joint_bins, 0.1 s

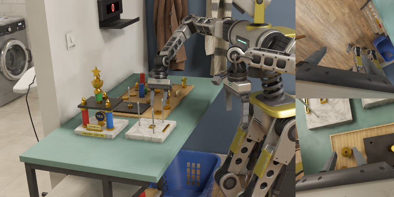R joints 92 75 -122 111 -90 39 -24, 404 -288 55, 24 35 -91, 83 -56 0, 50. L joints 127 88 -116 128 97 -98 40, 308 351 229, 0 0 -100, 0 -100 0, 110. Torso joints 414. Base. Camera 937 1616 793, -23 -91 -34, -96 26 -5

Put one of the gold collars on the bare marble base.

128 128 128 128 128 128 129 116 128 128 128 128 128 128 128 255 128 128 128 128
